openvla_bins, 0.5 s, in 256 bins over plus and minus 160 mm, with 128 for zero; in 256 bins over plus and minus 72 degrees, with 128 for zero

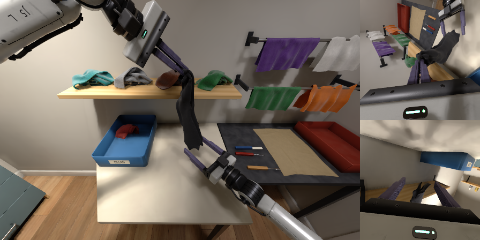R 71 117 556, -63 -47 61, -78 40 -49, 100. L 9 -162 389, 66 27 70, -56 80 21, 5. Base. Head 0 38. Camera 577, 0 -79 -61

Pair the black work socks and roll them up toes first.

128 128 128 128 128 128 199 127 132 131 128 128 128 3 128 128 128 128 128
